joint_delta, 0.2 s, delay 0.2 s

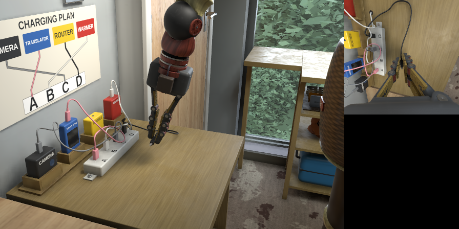R joints -31 49 6 98 -27 18 -35, 614 305 84, 23 -2 -97, -97 -3 -23, 9. Torso joints 316. Base. Camera 377 1036 457, 24 -89 -39, -96 -26 1

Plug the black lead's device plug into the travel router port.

R495435570482097513676491 B500500500
